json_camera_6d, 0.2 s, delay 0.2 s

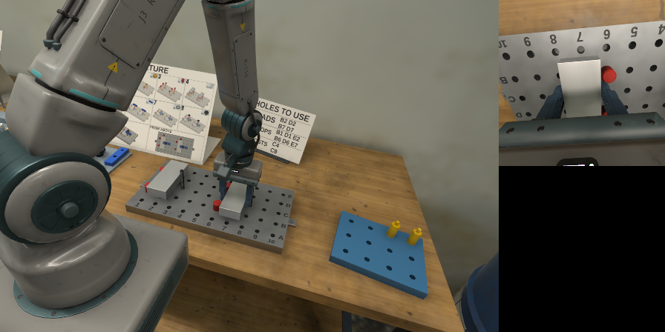R -37 85 719, -9 81 59, -96 -22 16, 56. Base. Camera 552, 9 -81 -58
{"arm": {"position": [-0.037, 0.085, 0.719], "rotation": [-0.257, 0.549, -0.796, -0.962, -0.224, 0.156], "gripper": 0.056}, "base": [0.000, 0.000, 0.000]}

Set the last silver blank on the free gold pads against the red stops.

{"arm": {"position": [-0.039, 0.082, 0.722], "rotation": [-0.256, 0.553, -0.793, -0.962, -0.222, 0.156], "gripper": 0.040}, "base": [0.000, 0.000, 0.000]}
